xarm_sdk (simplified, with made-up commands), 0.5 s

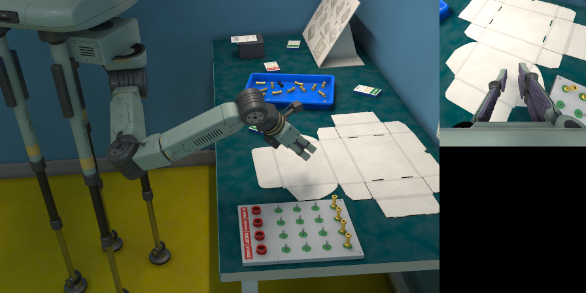R 821 -70 109, 38 55 -74, 79 -61 -5, 22. Base. Camera 1121 -1182 839, -38 76 -53, 91 41 -7
arm.set_servo_cartesian([821.4, -69.8, 109.2, -176.2, -42.1, 50.1])
arm.set_gripper_position(156)
base.move(0.0, 0.0, 0.0)

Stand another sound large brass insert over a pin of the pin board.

arm.set_servo_cartesian([746.2, 55.3, 115.8, -175.4, -24.7, 60.9])
